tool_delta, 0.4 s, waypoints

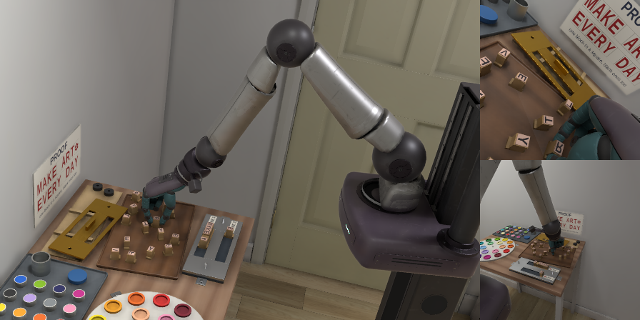R -73 979 1323, 0 100 0, -100 0 1, 5, tips 15 32 125, 15 61 126, 6 44 74, -10 40 66, -22 39 59. Base. Camera 1005, 7 51 86, 99 -14 0

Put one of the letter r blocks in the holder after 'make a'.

R503497477500500491495t501509498i501492498m500500495r500500495l500500496 B500500500
